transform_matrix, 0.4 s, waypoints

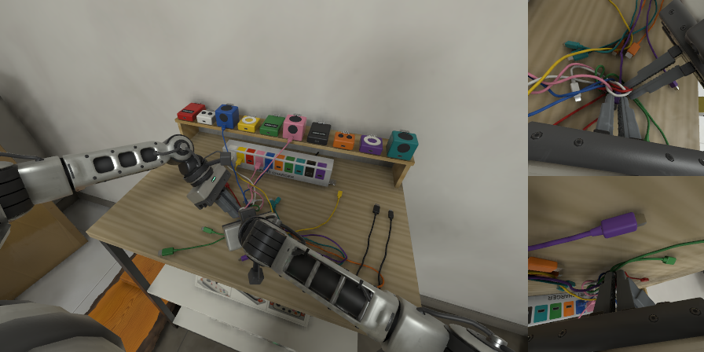R 413 231 28, 51 53 -67, -72 70 0, 5. L 433 266 34, 7 -61 -79, -99 -12 0, 8. Base. Head 25 42. Camera 115 35 504, 67 31 -67, 42 -91 0
right matrix: -0.472 -0.718 0.512 0.413 -0.483 0.696 0.531 0.231 -0.738 0.003 -0.675 0.028; gripper: 0.005
left matrix: 0.099 -0.992 0.075 0.433 -0.786 -0.124 -0.606 0.266 0.610 0.002 -0.792 0.034; gripper: 0.008
base: 0.000 0.000 0.000
head: 0.435 0.734

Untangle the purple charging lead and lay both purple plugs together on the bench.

right matrix: -0.472 -0.718 0.511 0.413 -0.484 0.696 0.530 0.231 -0.736 0.003 -0.677 0.028; gripper: 0.000
left matrix: -0.060 -0.997 -0.047 0.439 -0.802 0.076 -0.592 0.260 0.594 0.002 -0.805 0.032; gripper: 0.000
